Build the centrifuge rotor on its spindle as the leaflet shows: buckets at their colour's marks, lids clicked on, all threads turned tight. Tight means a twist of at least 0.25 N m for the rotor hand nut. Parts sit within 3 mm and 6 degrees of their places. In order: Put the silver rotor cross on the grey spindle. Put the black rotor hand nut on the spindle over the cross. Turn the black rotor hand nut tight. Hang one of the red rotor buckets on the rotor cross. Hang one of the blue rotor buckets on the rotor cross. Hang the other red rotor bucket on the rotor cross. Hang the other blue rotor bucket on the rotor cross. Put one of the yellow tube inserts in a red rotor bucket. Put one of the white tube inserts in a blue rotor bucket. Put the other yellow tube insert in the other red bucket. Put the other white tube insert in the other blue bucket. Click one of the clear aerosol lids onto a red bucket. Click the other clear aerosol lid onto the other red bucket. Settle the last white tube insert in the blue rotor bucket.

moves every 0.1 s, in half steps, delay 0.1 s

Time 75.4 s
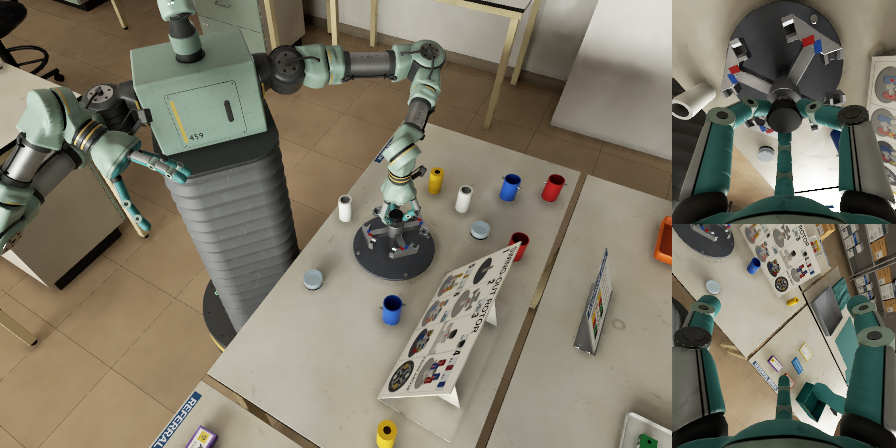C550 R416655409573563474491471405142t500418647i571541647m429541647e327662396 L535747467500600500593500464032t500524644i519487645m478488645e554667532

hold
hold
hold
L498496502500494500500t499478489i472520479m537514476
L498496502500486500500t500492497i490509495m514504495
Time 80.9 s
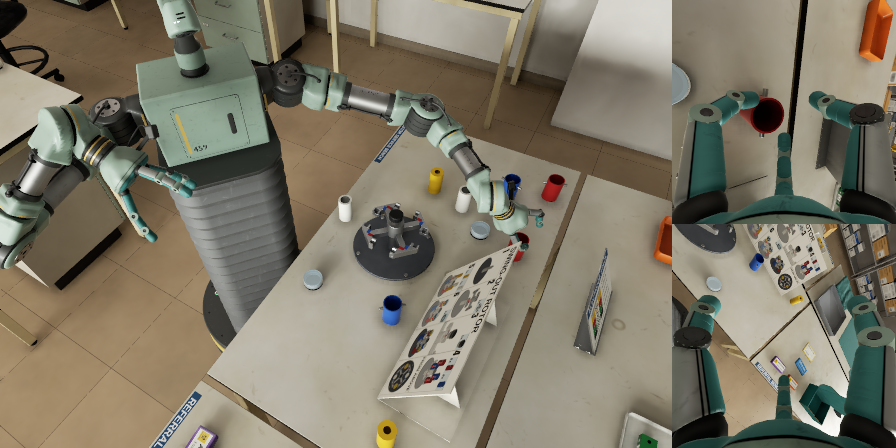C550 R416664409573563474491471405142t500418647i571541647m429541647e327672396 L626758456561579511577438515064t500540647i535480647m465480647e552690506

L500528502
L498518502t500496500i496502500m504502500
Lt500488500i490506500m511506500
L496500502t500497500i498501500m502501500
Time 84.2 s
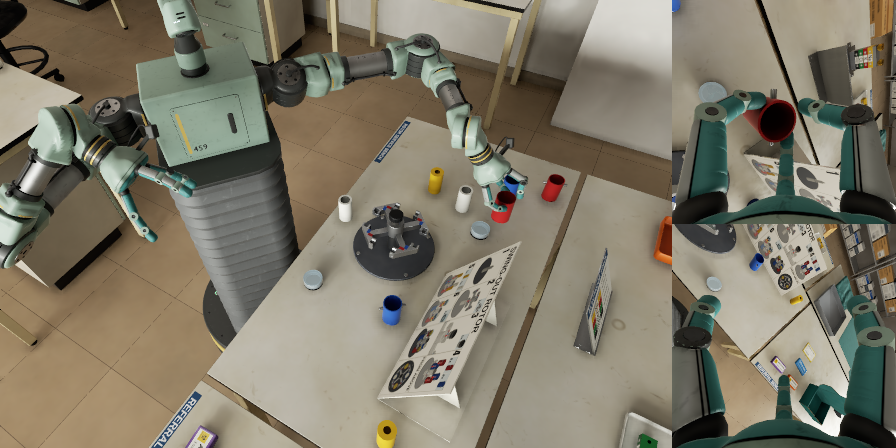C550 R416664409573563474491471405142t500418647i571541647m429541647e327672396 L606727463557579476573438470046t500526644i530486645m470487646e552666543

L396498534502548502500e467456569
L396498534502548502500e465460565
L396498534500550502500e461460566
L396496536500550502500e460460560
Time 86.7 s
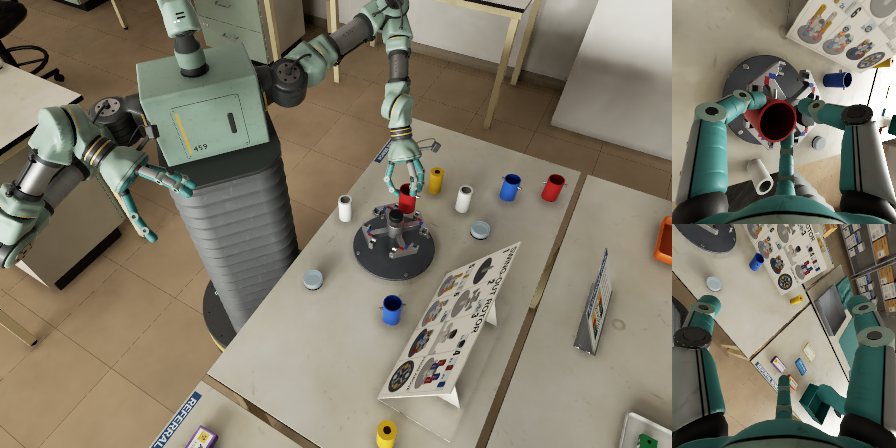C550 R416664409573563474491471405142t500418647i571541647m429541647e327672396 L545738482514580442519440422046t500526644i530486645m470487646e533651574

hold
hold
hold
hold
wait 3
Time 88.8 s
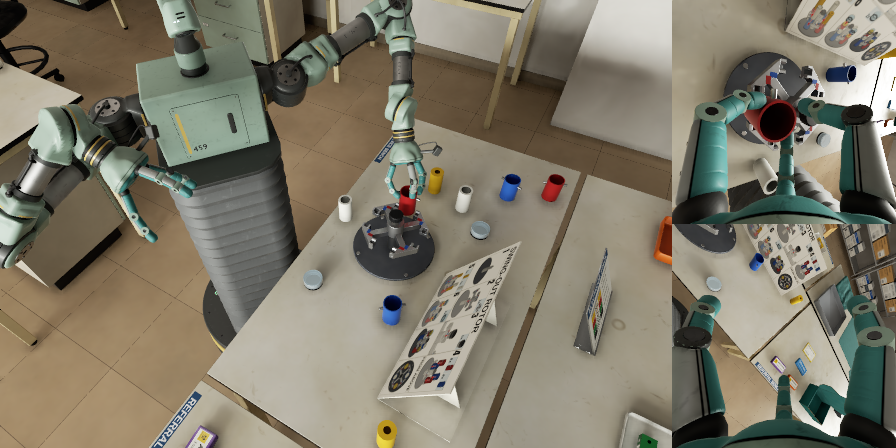C550 R416664409573563474491471405142t500418647i571541647m429541647e327672396 L545741482510581442515441421046t500526644i530486645m470487646e535649571

L496524502
L498532502
L496540502
L498544502
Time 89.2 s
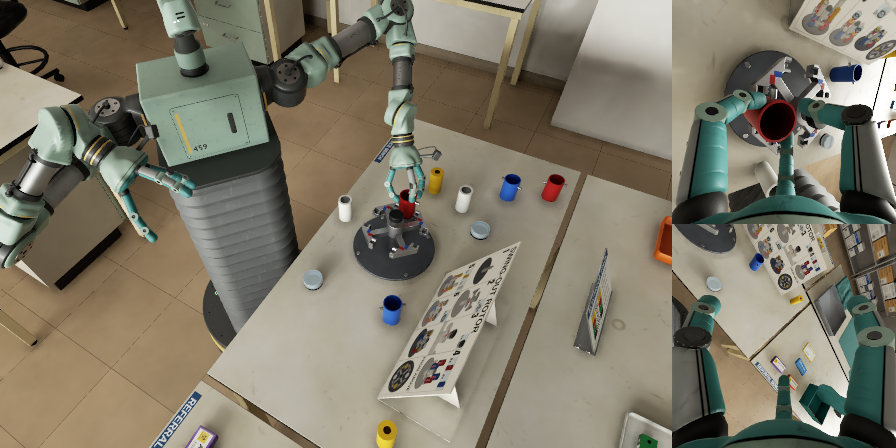C550 R416664409573563474491471405142t500418647i571541647m429541647e327672396 L545746482510581442515441421046t500526644i530486645m470487646e536653571

L498546502
L498546502i488503497
L496540500t500504501i492501498m508501498e509542495
L498530500t500512502i501496500m499496500
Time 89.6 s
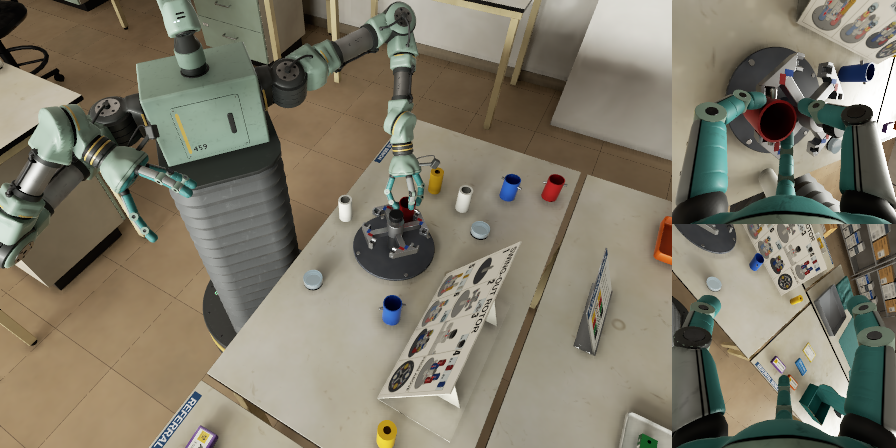C550 R416664409573563474491471405142t500418647i571541647m429541647e327672396 L545754482510581442515441421046t500526644i530486645m470487646e538660570

L498518498t500516503i507492501m493492501
L500510498t500513502i508492501m492491501
L500502498m493493501
L500498498i503498500m496495500
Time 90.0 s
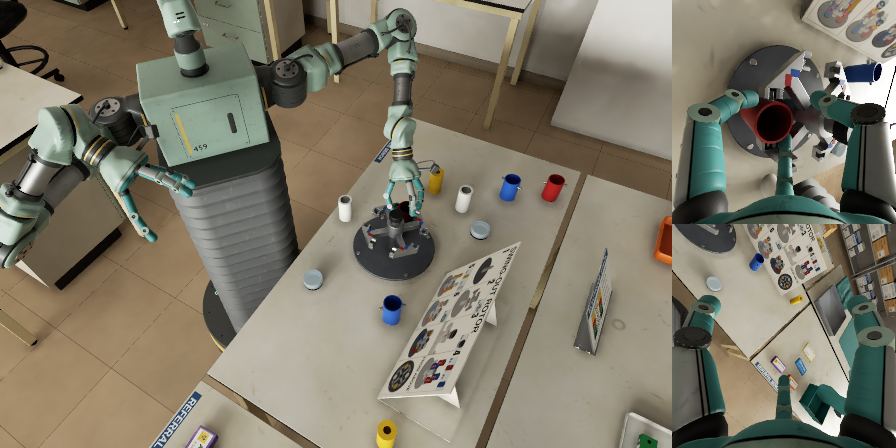C550 R416664409573563474491471405142t500418647i571541647m429541647e327672396 L546757481510581442515441421068t500542646i537479646m464481646e538664569

L500494500
L500492500m497495500
hold
hold
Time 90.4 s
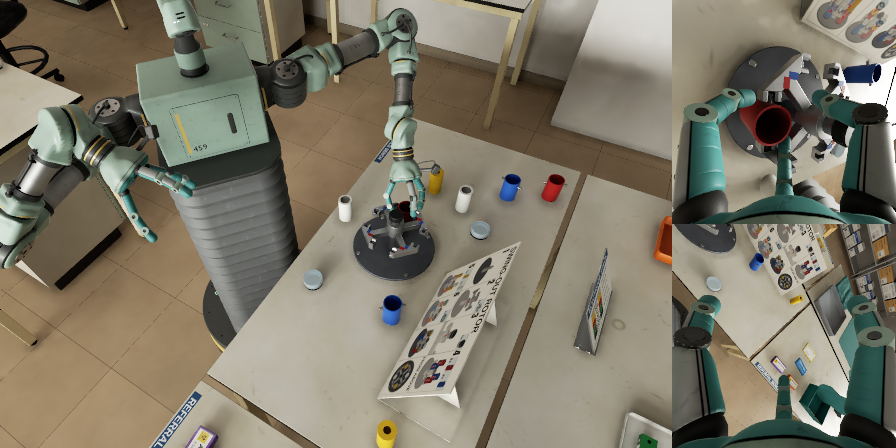C550 R416664409573563474491471405142t500418647i571541647m429541647e327672396 L546757480510581442515441420072t500544647i538478646m461478646e539664568

hold
hold
L498486504m500498500
L497470508
L497440512m501500500
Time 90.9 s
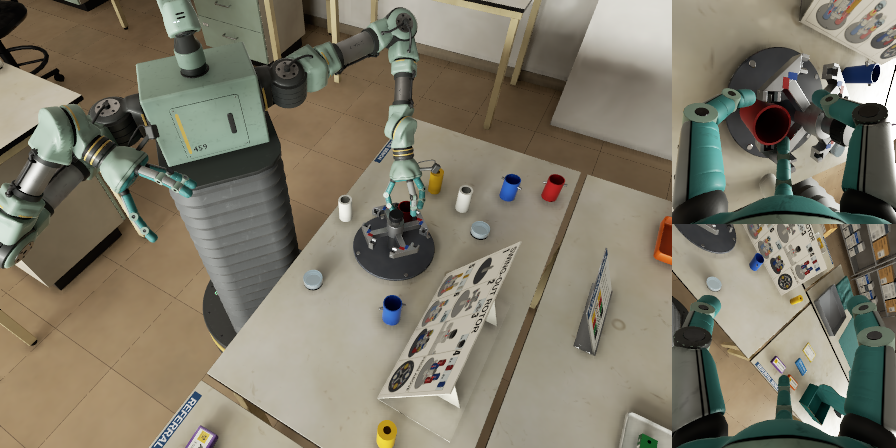C550 R416664409573563474491471405142t500418647i571541647m429541647e327672396 L546756481510581442515441421073t500544647i538478646m461476646e539663569

L494414516m501502500
L495396514e470410515
L493392511e469398505
L493402513e465402505
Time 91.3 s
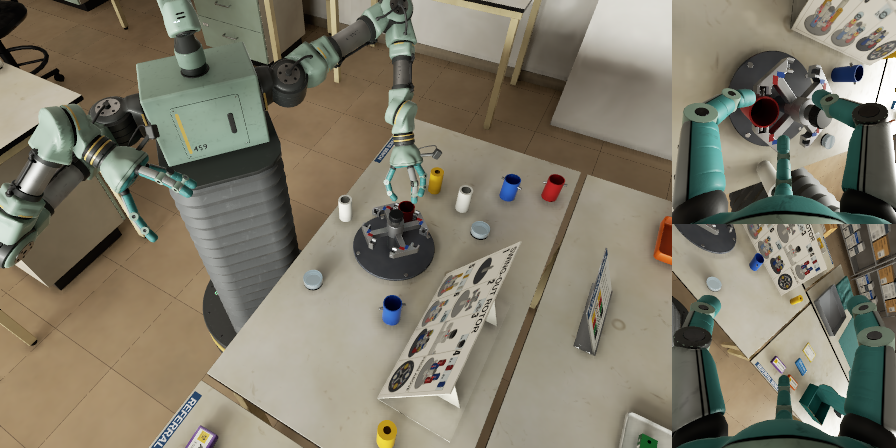C550 R416664409573563474491471405142t500418647i571541647m429541647e327672396 L546743483510581442515441420073t500544647i538478646m461477646e535652571

L490420517e468408497
L492444517
L495464514
hold
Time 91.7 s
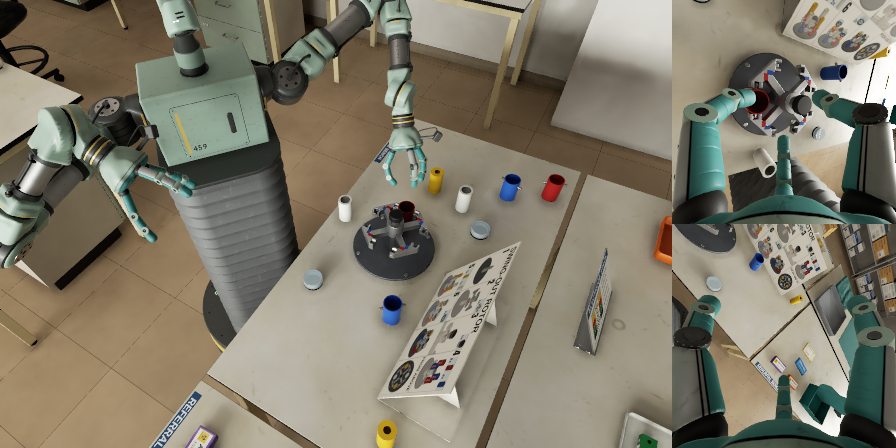C550 R416664409573563474491471405142t500418647i571541647m429541647e327672396 L545730485510581442515441420072t500544647i538478646m462477646e530637572

hold
hold
hold
B498502500
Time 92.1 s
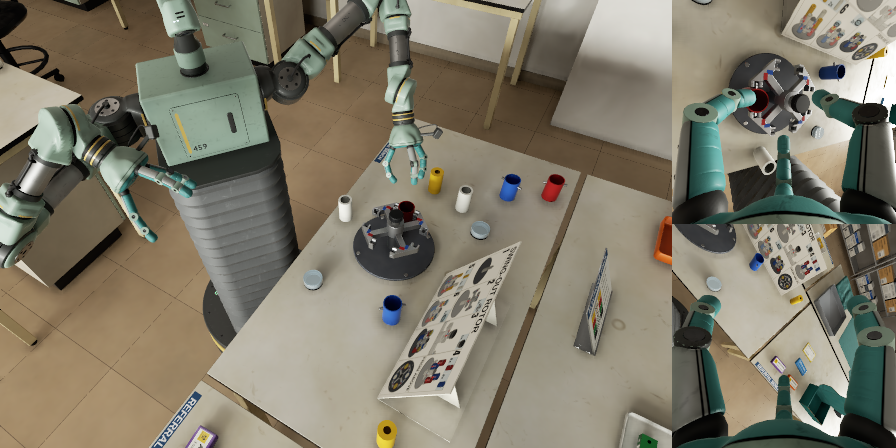C550 R416664409573563474491471405142t500418647i571541647m429541647e327672396 L545729486510581442515441420072t500544647i538478646m462477646e529634571

B494507500
B487515500
L501498508 B480524500
B474532501
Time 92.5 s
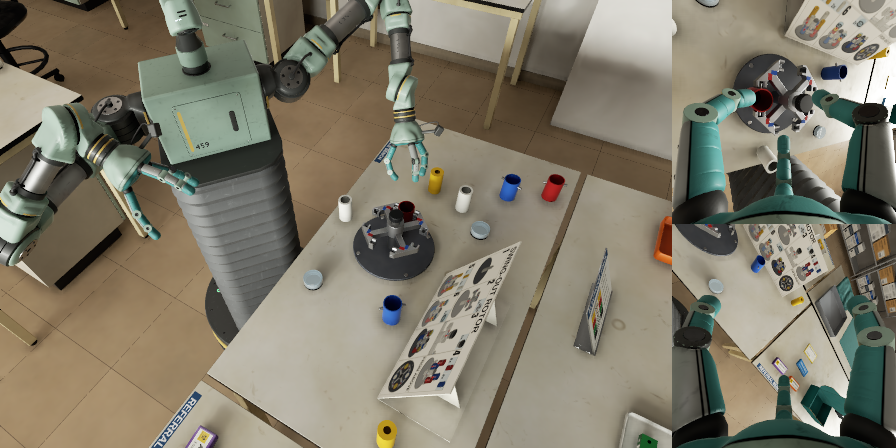C550 R417664412573563474491472405142t500418647i571541647m429541647e329672400 L547729489511581443514442420072t500544647i538478646m462477646e530633575

B468538501
B463543501
B460547500
B458550500
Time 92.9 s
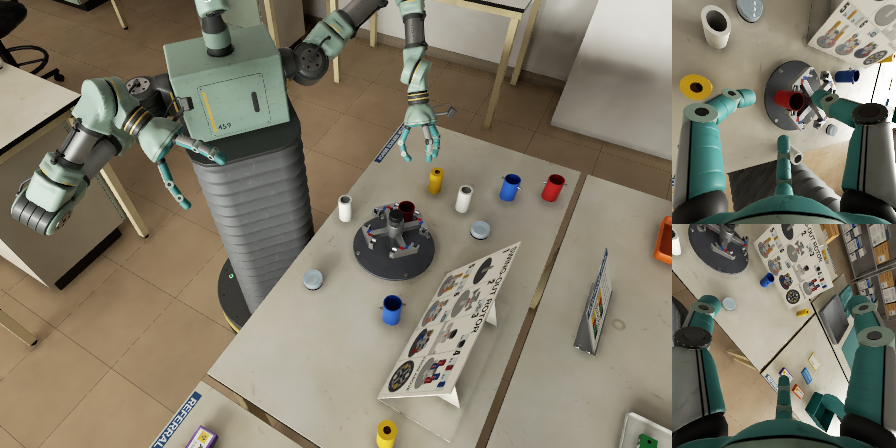C550 R430664433573563474491471405142t500418647i571541647m429541647e341672417 L559729510511581442515441421072t500544647i538478646m462477646e541633592

B457551500
B457551501
B458551501
B460548501
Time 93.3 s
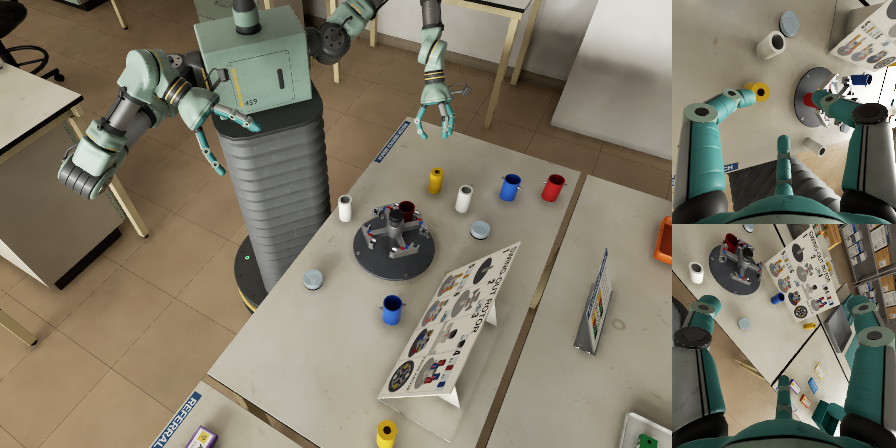C550 R445664458573563474491471405142t500418647i571541647m429541647e355672442 L574729535510581442515441421072t500544647i538478646m462477646e556633617

B463544500
B467539500
B472533500
B478526500
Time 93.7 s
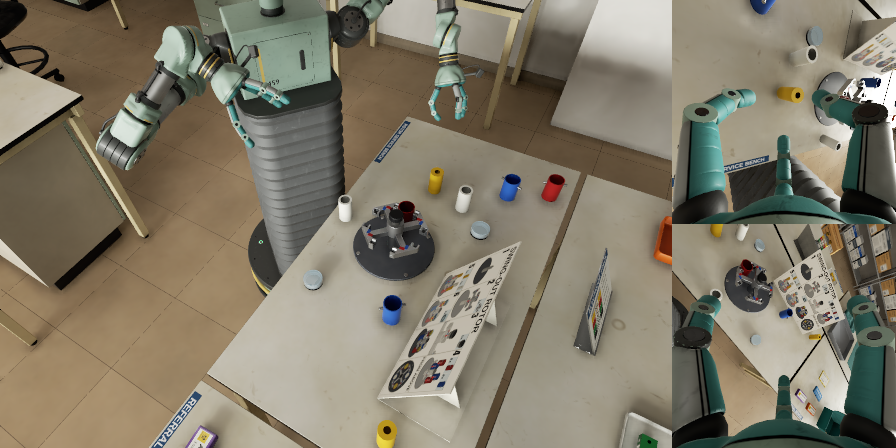C550 R458664479573563474491471405142t500418647i571541647m429541647e368672463 L587729556510581442515441421072t500544647i538478646m462477646e569634638

B484519500
B491510500
hold
hold
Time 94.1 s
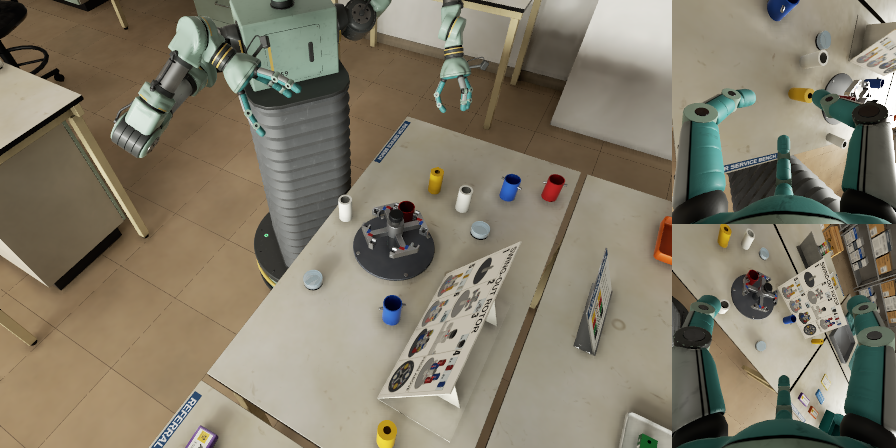C550 R463664487573563474491471405142t500418647i571541647m429541647e373673473 L592729564510581442515441421072t500544647i538478646m462477646e575634648

hold
hold
hold
hold
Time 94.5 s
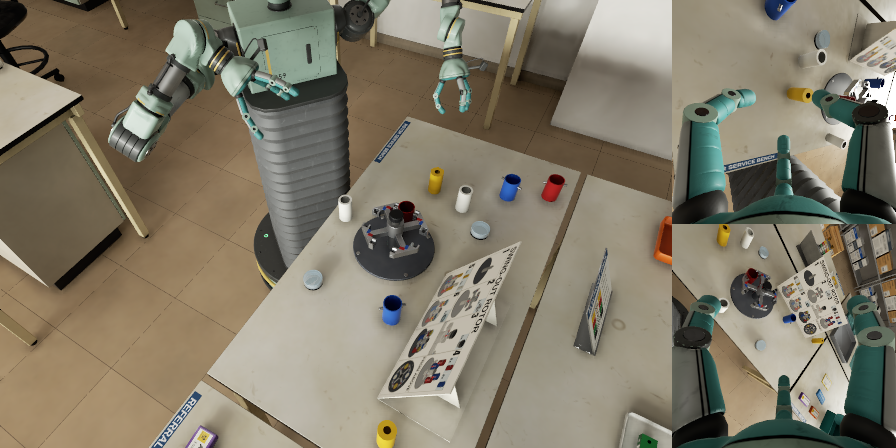C550 R462664485573563474491472405142t500418647i571541647m429541647e374672473 L591729562511581442515441420072t500544647i538478646m462477646e575634648

L500498504498500500500
hold
hold
hold
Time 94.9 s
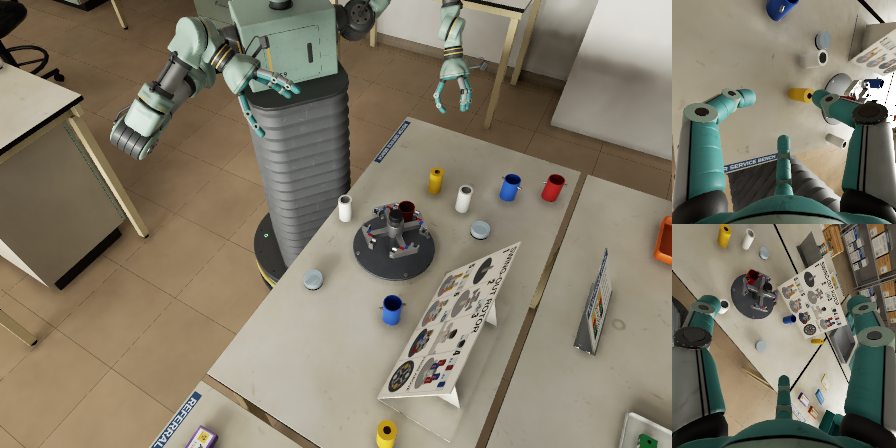C550 R462664486573563474491471405142t500418647i571541647m429541647e374672473 L591729563511581442515441421072t500544647i538478646m462477646e574634648

hold
hold
hold
L509502491500498500500t500499500i499501500m501501500
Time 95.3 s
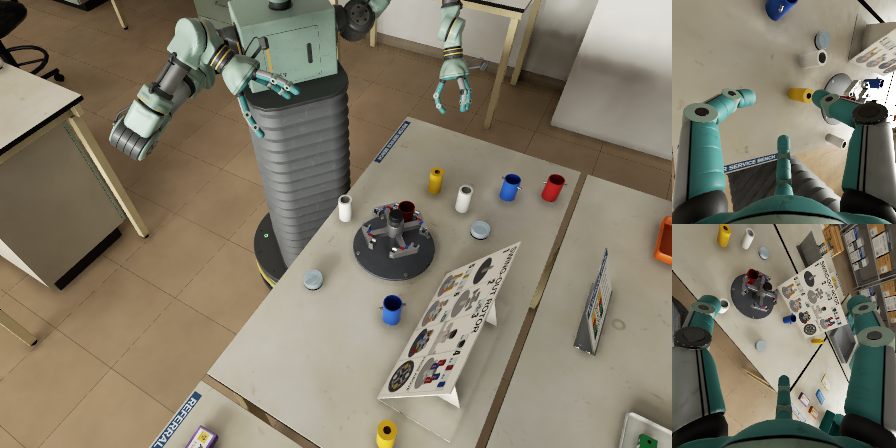C550 R462664486573563474491471405142t500418647i571541647m429541647e374672473 L591729563511581442515441421072t500544647i538478646m462477646e574634648

L523510472498496500500t500495499i494503499m506504499
L550522443496490500500t500497500i497501500m503502500
L575534415494482497500t500497500i496502500m504502500
L593544397492474497500t500493499i491505499m508505499e573624451
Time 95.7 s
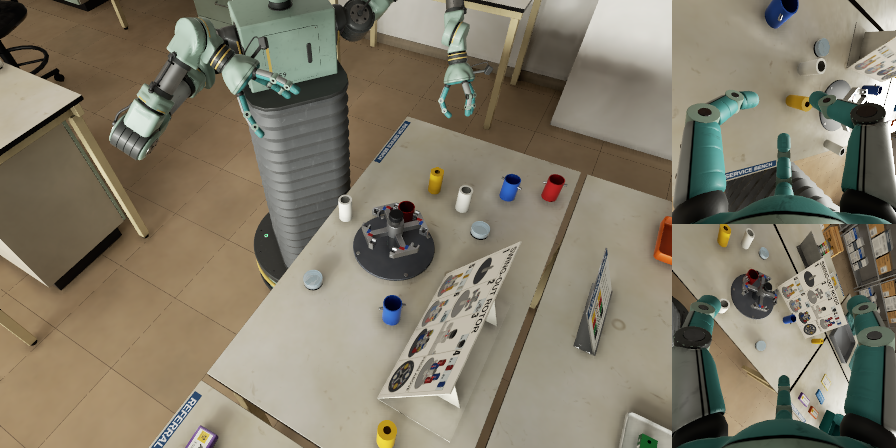C550 R462664486573563474491471405142t500418647i571541647m429541647e374672473 L596732557512580441518440422065t500540646i535480646m465480646e578638647

L602548386490468495500t500500501i500500501m500500501
L604548382488464495500t500502501
L604546382489464493500m496498501
L602544384489466493500
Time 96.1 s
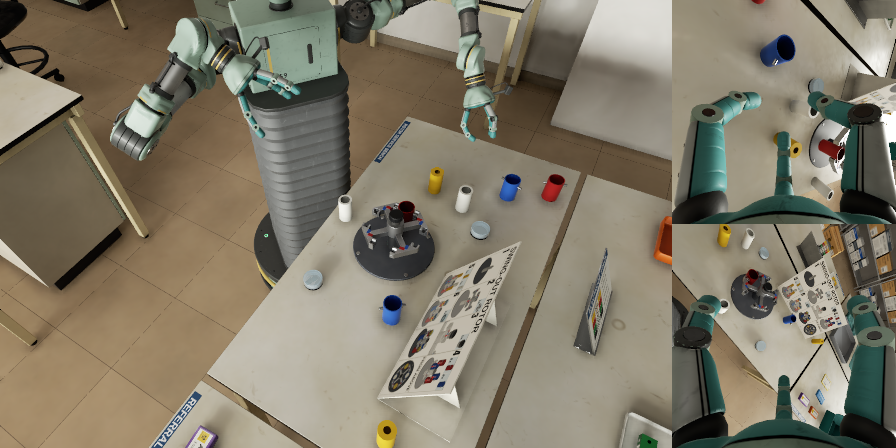C550 R463664486573563474491471405142t500418647i571541647m429541647e374672473 L613740538524576440530436430062t500540647i533480647m467481647e590658636

L595546389491470493500
L580546405493478493500
L561548428496484496500
L539540456
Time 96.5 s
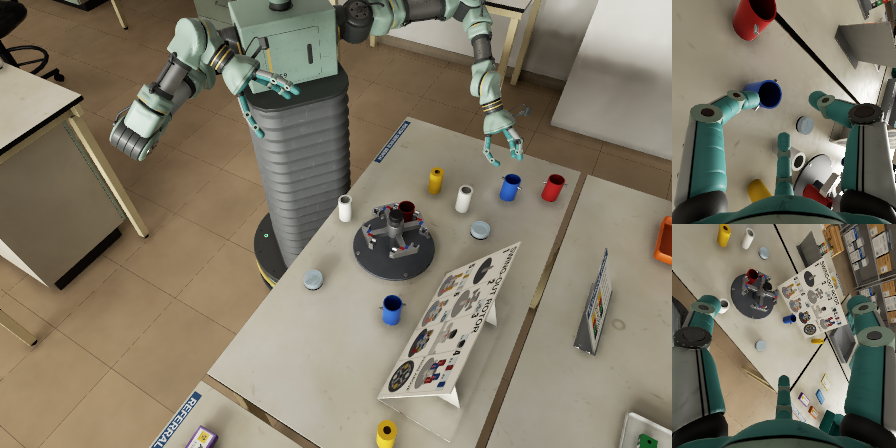C550 R462664485573563474491471405142t500418647i571541647m429541647e374672473 L629748520535573441538431438064t500540647i534480647m465480647e598670619

L520530478
L507516493
hold
hold
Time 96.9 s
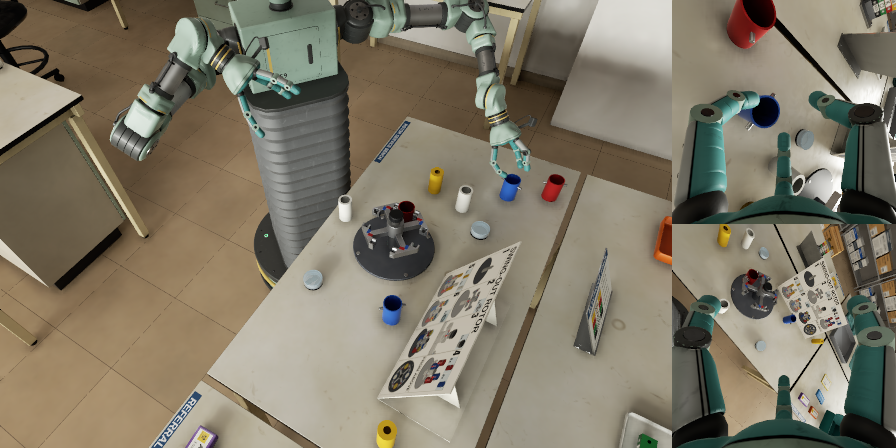C550 R462664486573563474491471405142t500418647i571541647m429541647e374672473 L633754516538572442539431439064t500540647i534480647m465480647e600675611

hold
hold
L498504498500496500500
L500510496498490500500
L503522490500482500500
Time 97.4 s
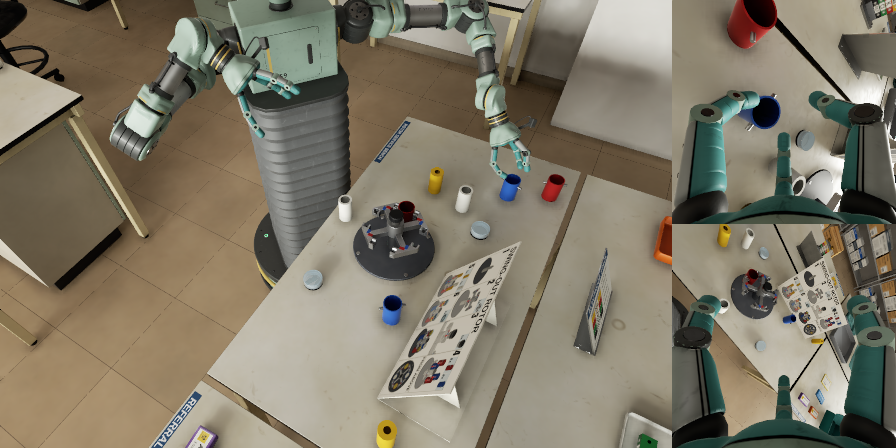C550 R462664486573563474491471405142t500418647i571541647m429541647e374672473 L633754516538572442540431440064t500540647i534480647m465480647e600676610

L505528488500474498500
L503538488500476498500e505524454
L503540494500482498500e502524460
L500532498
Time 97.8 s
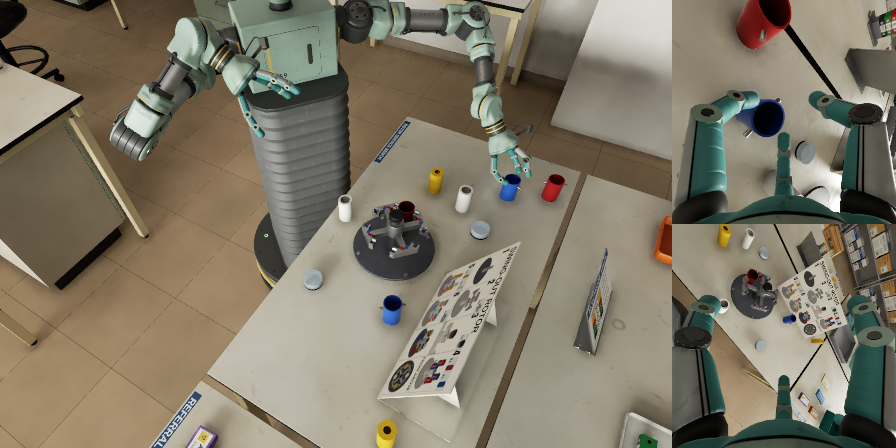C550 R462664486573563474491471405142t500418647i571541647m429541647e374672473 L634760514545572448547431445064t500540647i534480647m465480647e600679605

L498522502500496500500t500495500i496503500m504502500
Lt500488500i490506500m510506500
Lt500496499i495503499m505503499
L496496500t500495498i492505497m509505497
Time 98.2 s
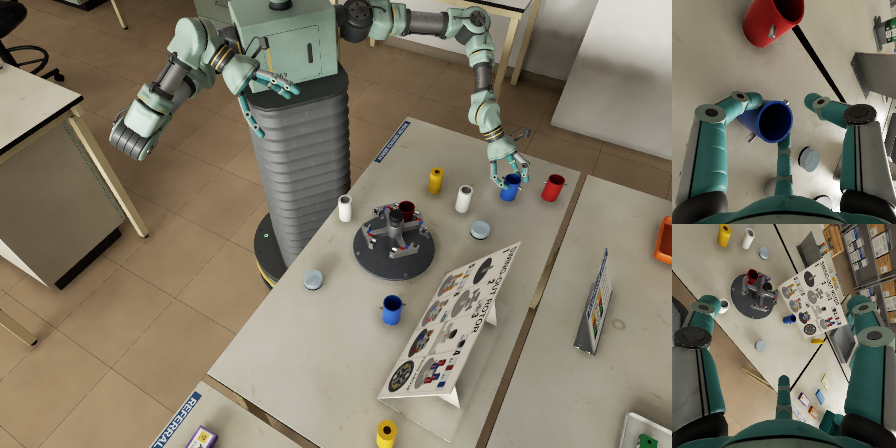C550 R462664486573563474491471405142t500418647i571541647m429541647e374672473 L635764514547572449548431447053t500532647i531483647m469483647e600681602

Lt500494497i487506495m514506495
Li486506495m514506495
hold
Li487504496
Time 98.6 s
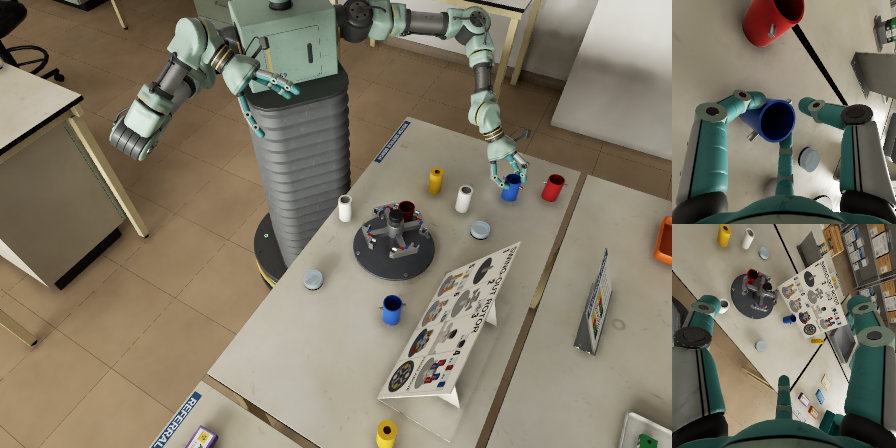C550 R462664485573563474491471405142t500418647i571541647m429541647e374672473 L635764514547572449548431447046t500527644i531486646m470486646e600681602

hold
hold
hold
hold
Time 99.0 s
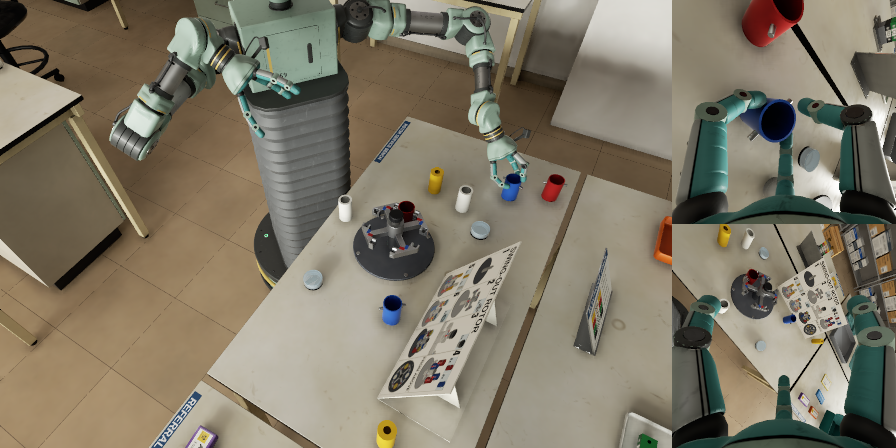C550 R462664486573563474491471405142t500418647i571541647m429541647e374672473 L635764514547572449548431447046t500526644i531487646m470486646e600681602

hold
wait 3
L498480502
L498462502
L498426502500506500500
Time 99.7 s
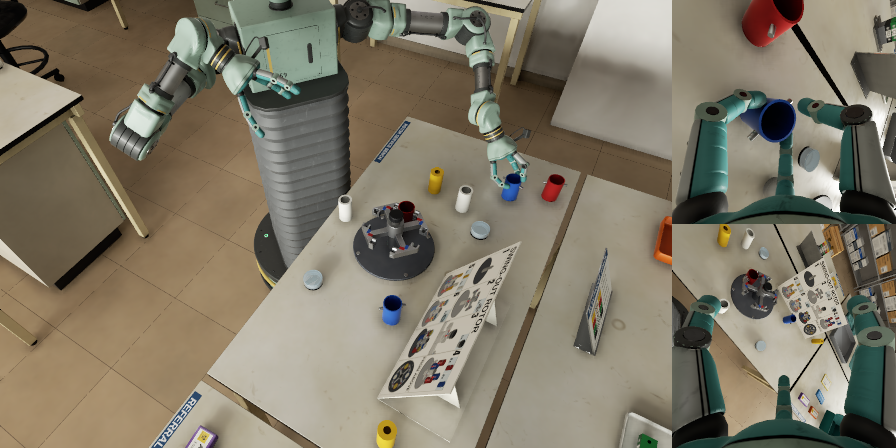C550 R462664486573563474491471405142t500418647i571541647m429541647e374672473 L635763514547572449548431447046t500526644i531487646m470486646e600681602

L498396504500510500500
L492372503500518500500
L482364502500522500500
L452376497500526500500
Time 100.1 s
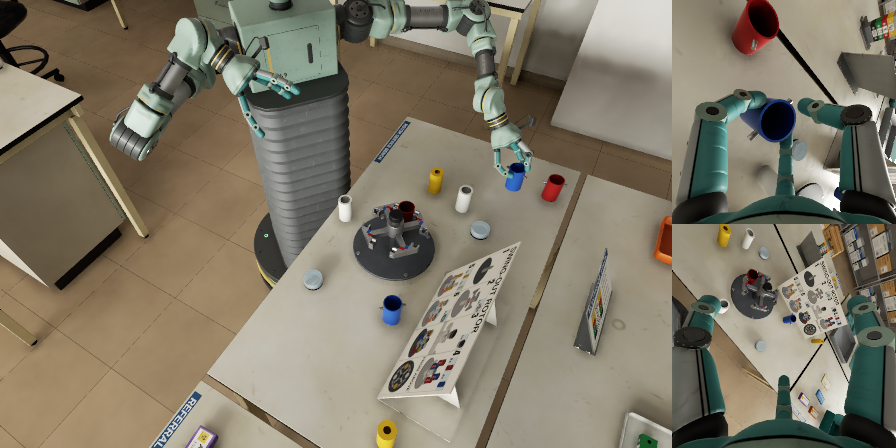C550 R462664486573563474491471405142t500418647i571541647m429541647e374672473 L634747514543572446545431444046t500526644i531487646m470486646e600673611

L422396494500530500500
L392424491500532500500
L374446490500534500500
L364464489500536500500
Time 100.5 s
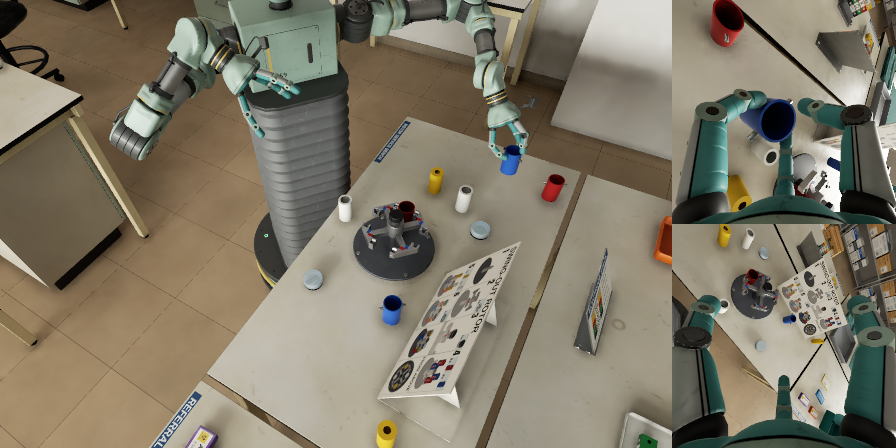C550 R462664486573563474491471405142t500418647i571541647m429541647e374672473 L624732513535572440536431438046t500526644i531487646m470486646e599670616

L362476488500538500500
L360486488502540502500
L358492488502542502500
L359494484500542502500
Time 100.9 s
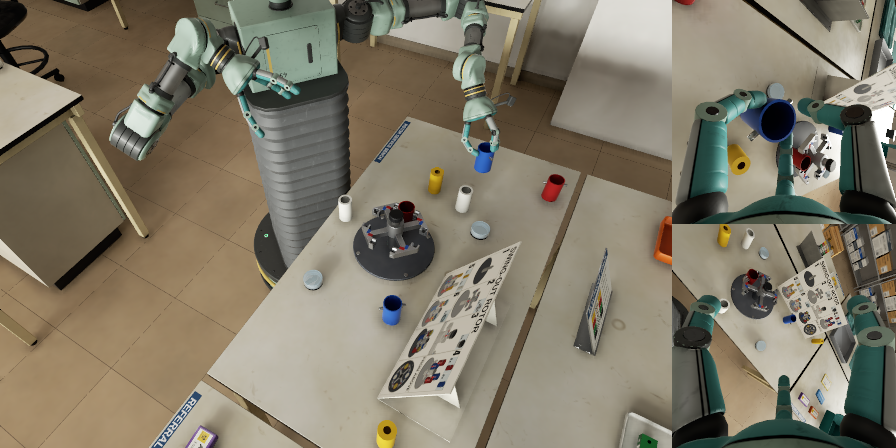C550 R462664486573563474491471405142t500418647i571541647m429541647e374672473 L602727511522572435523431431046t500526644i531487646m470486646e598669617

L359496482500542500500
L362496476500542500500
L362496472500542500500
L363496466500542500500e512526419
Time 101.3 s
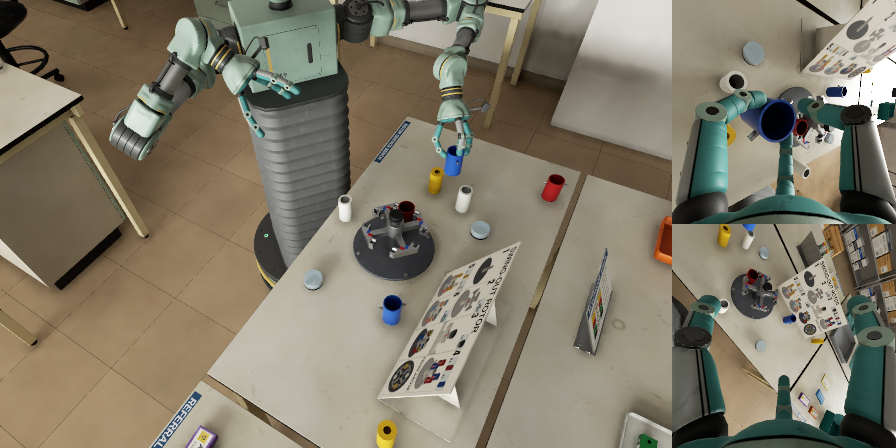C550 R462664486573563474491471405142t500418647i571541647m429541647e374672473 L578727507506573432506431427046t500526644i531487646m470486646e600671612

L365496460502542500500e511524405
L368496451502540500500
L373496445502540500500
L376498435500538500500
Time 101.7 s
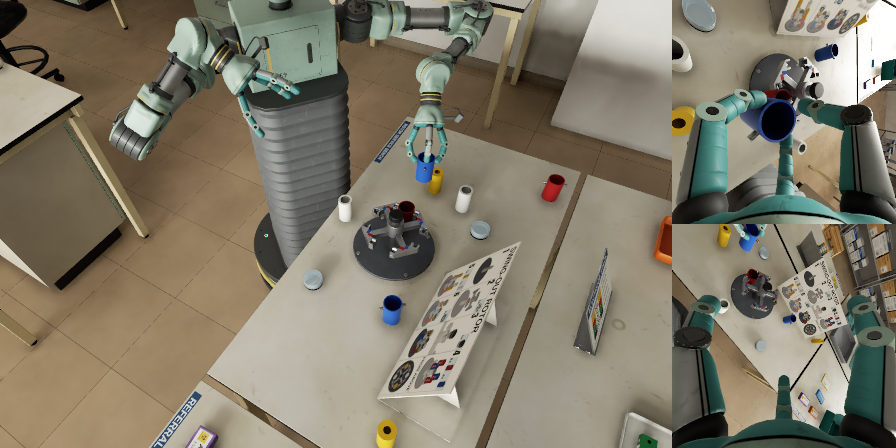C550 R462664486573563474491471405142t500418647i571541647m429541647e374672473 L556727501490573433488432428046t500526644i531487646m470486646e601675598

L381498428500536500500
L383498420500532500500
L388500418500530500500
L391508419500526500500
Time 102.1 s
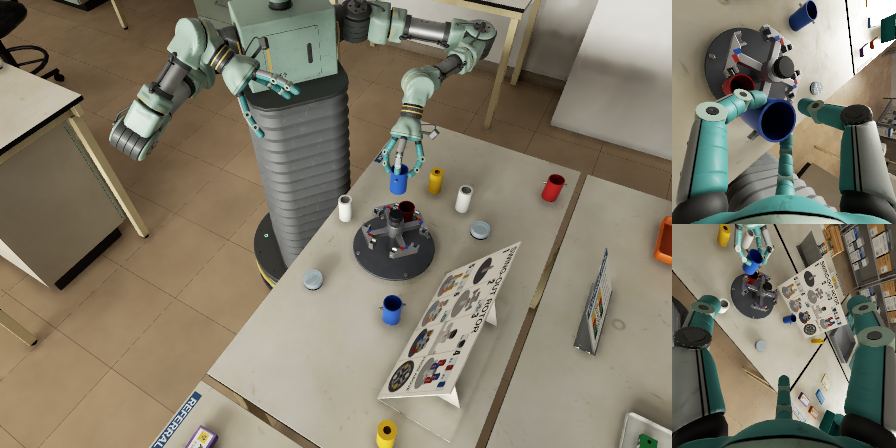C550 R462664485573563474491471405142t500418647i571541647m429541647e374672473 L535727489476574437474432431046t500526644i531487646m470486646e599680576

L401522426500522500500
L429540449500518500500
L460554474500512500500
L487550493
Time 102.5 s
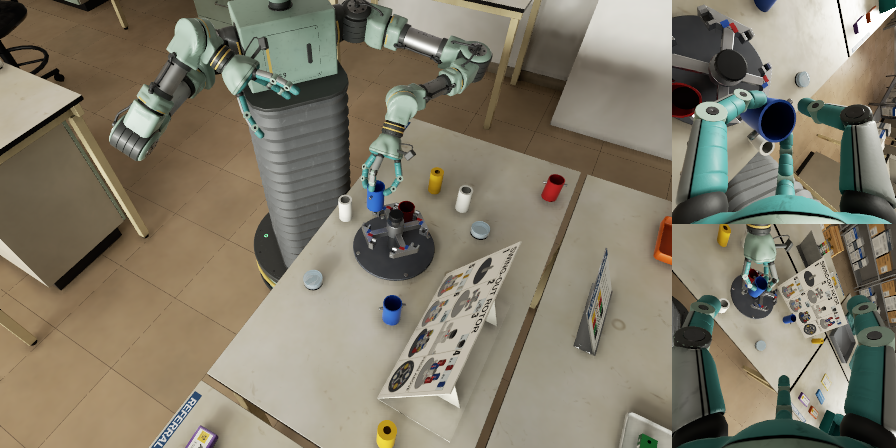C550 R462664485573563474491471405142t500418647i571541647m429541647e374672473 L519731477467574441464433435046t500526644i531487646m470487646e592685556

L498534502
L500518504
hold
hold
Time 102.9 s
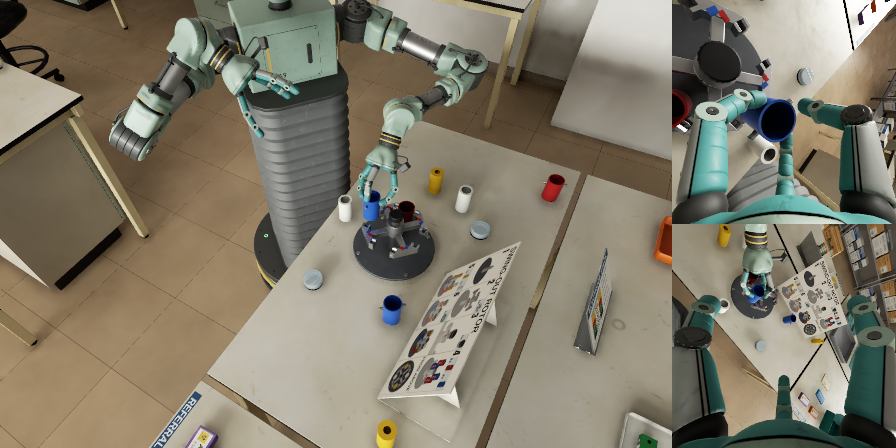C550 R462664486573563474491471405142t500418647i571541647m429541647e374672473 L517738476466574442463433436046t500526644i531487646m470486646e591689555

hold
hold
L500496502
hold
